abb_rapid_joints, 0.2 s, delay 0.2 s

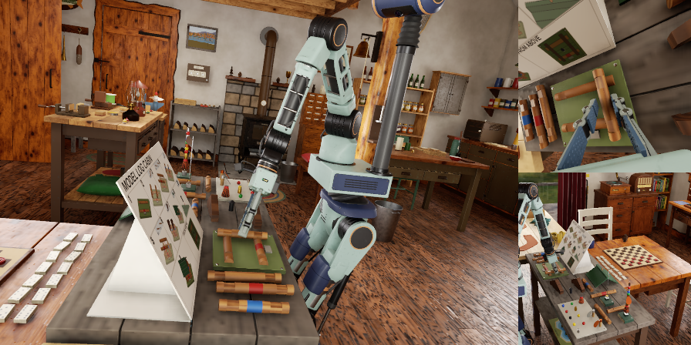R joints -48 37 -11 131 -38 -15 83, 383 298 43, 28 29 -91, -1 -95 -31, 31. Torso joints 411. Base. Camera 522 1283 457, -16 -96 -23, -98 13 14
MoveAbsJ [-48.4,37.3,-11.3,131.2,-38.0,-14.9,83.0], vmax, fine, tool0;
g_MoveTo 31.2;
Set_torso [410.8];
Set_base [0.0,0.0,0.0];

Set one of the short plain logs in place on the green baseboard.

MoveAbsJ [-49.0,37.7,-4.8,122.9,-38.3,7.2,84.0], vmax, fine, tool0;
Set_base [0.0,0.1,0.0];
